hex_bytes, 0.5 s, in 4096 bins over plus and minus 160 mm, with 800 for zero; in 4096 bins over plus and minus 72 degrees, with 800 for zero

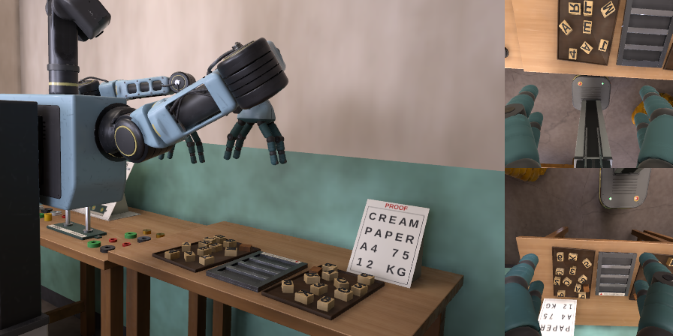R 9 99 1046, 0 100 0, -83 0 56, 112, tips 19 -66 131, 19 66 131, -19 66 131, -19 -66 131. L -211 140 1357, 0 100 0, 83 0 -56, 112, tips 19 66 131, 19 -66 131, -19 -66 131, -19 66 131. Base. Camera 484, 0 12 99, 100 -4 0

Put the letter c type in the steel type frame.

7F08048048008008000008008008008008008008008008008008008008117FA807800800800000800800800800800800800800800800800800B815447E4
